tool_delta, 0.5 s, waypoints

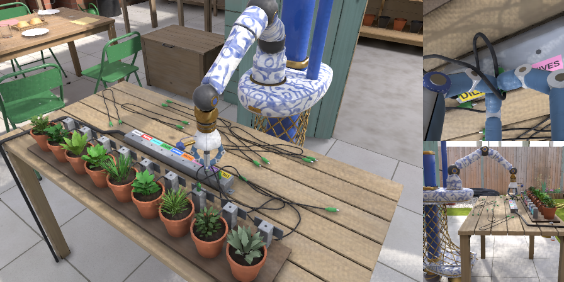R -20 671 790, 0 100 -1, 1 1 100, 3, tips 0 -4 132, 11 7 131, -11 6 132. Base. Camera 736, -1 58 81, 100 1 0

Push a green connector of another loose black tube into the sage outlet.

R500501503500500500497t500503498i498499499m504498498 B500500500
